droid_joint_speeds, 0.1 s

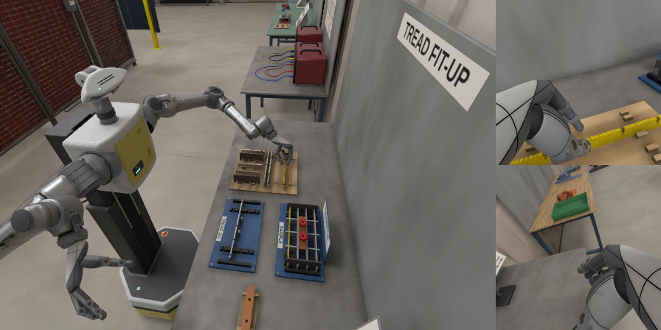R joints -46 74 78 140 -113 99 -39, 340 -531 315, 78 3 -62, -19 -94 -29, 104, tips 9 -10 133, 25 112 135, 7 113 135, -11 113 131. L joints 47 67 -62 99 51 -32 69, 724 309 54, 9 -42 -90, -99 -7 -7, 6, tips 16 -35 135, 17 -66 136, 7 -47 80, -11 -43 71. Torso joints 746. Base. Camera 730 -753 959, -14 74 -66, 99 16 -3

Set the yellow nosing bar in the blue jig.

[0.00, 0.00, 0.00, 0.00, 0.00, 0.00, 0.00, 0.00, 0.000, 0.000, 0.000, 0.000, 0.000, 0.000, 0.000, 0.000, 0.000, 0.000, 0.000, 0.000, -0.04, -0.09, 0.00, -0.08, -0.07, 0.02, 0.00, 0.95, 0.000, 0.000, 0.000, 0.000, 0.000, 0.000, 0.000, 0.000, 0.000, 0.000, 0.000, 0.000, -0.001, 0.000, 0.000, 0.00]
